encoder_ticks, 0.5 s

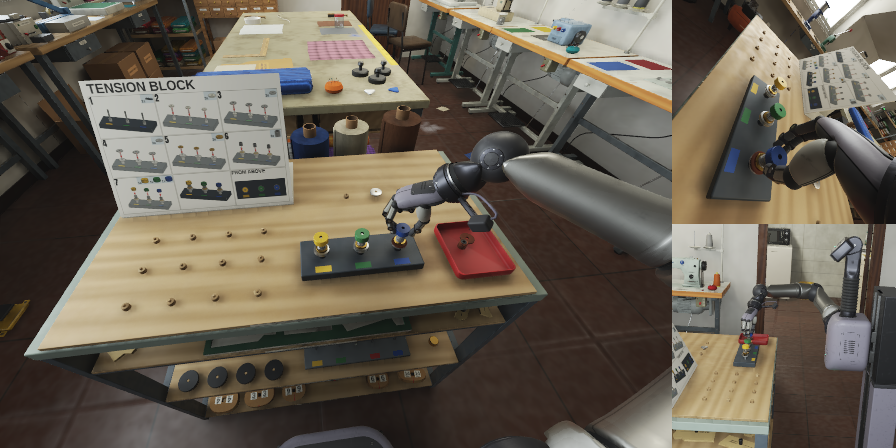R joints 141 69 48 109 -53 -59 -34, 452 -180 93, 1 1 -100, 46 89 1, 21, tips 13 22 104, 20 55 105, 5 56 105, -8 35 48. Torso joints 619. Base. Head -7 47. Camera 130 -11 472, 68 -8 -73, -12 -99 0
3653,2837,2598,3292,1448,1377,1662,21,13,22,104,20,55,105,5,56,105,-8,35,48,619,0,0,2048,1970,2582

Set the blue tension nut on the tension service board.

3653,2794,2614,3250,1479,1363,1657,6,13,31,102,19,50,104,5,51,103,-8,35,48,619,0,0,2048,1970,2582
